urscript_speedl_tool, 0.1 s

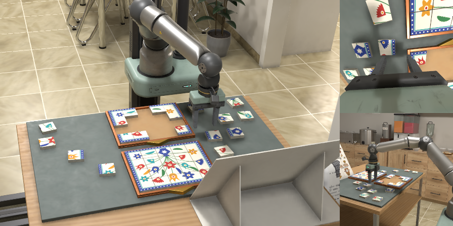R 165 1010 1529, 0 100 0, -96 0 -27, 58. Base. Camera 1069, 2 54 84, 100 -5 0

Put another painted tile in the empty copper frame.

speedl(in_tool([0.054, -0.228, 0.012, 0.00, -0.01, 0.08]), a=5)
rq_move(120)
set_base([0.000, 0.000, 0.00])
